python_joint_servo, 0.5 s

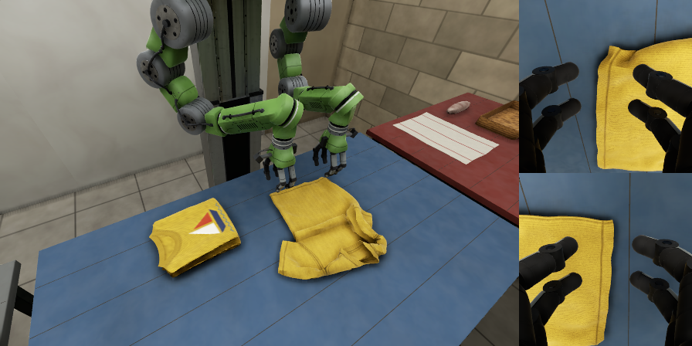R joints -35 -41 65 89 119 148 -23, 317 -35 71, 0 -1 -100, -100 5 0, 46, tips 18 -31 147, 18 31 147, -18 31 147, -18 -31 146. L joints -8 -46 66 92 60 -148 -119, 344 157 73, 0 0 -100, 99 -14 0, 46, tips 18 31 147, 18 -31 146, -18 -31 146, -18 30 147. Torso joints 717. Base. Camera 762 -388 612, -63 40 -67, 51 86 2
right.servo_j([-0.605, -0.707, 1.128, 1.546, 2.081, 2.590, -0.401])
right.gripper.move(0.046)
right.move_thumb(0.018, -0.031, 0.147)
right.move_index(0.018, 0.031, 0.147)
right.move_middle(-0.018, 0.031, 0.147)
right.move_ring(-0.018, -0.031, 0.146)
left.servo_j([-0.147, -0.794, 1.145, 1.612, 1.052, -2.579, -2.082])
left.gripper.move(0.046)
left.move_thumb(0.018, 0.031, 0.147)
left.move_index(0.018, -0.031, 0.146)
left.move_middle(-0.018, -0.031, 0.146)
left.move_ring(-0.018, 0.030, 0.147)
torso.move(0.717)
base.move(0.000, 0.000, 0.000)

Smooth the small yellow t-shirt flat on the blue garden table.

right.servo_j([-0.604, -0.628, 0.922, 1.561, 2.264, 2.355, -0.197])
right.move_thumb(0.018, -0.032, 0.147)
left.servo_j([-0.163, -0.717, 0.957, 1.601, 0.857, -2.330, -2.298])
left.move_index(0.018, -0.030, 0.146)
left.move_middle(-0.018, -0.032, 0.146)
torso.move(0.718)
